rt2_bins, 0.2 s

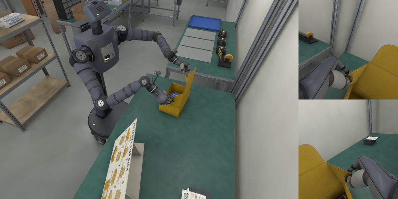R 707 -69 990, 52 59 -62, 75 -67 0, 0, tips 15 42 124, 16 54 126, 6 45 63, -10 43 56, -22 42 51. L 686 229 991, 59 -52 -62, -66 -75 0, 0, tips 16 -41 124, 16 -53 125, 6 -45 63, -10 -42 56, -22 -41 51. Base. Camera 960 -815 1797, -35 60 -72, 85 52 2

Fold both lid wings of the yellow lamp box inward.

0 122 138 128 128 127 100 255 128 128 128 128 128 128 128 128 128 128 128 128 128 128 128 123 117 129 128 127 157 254 128 128 128 128 128 128 128 128 128 128 128 128 128 128 128 128 128 128
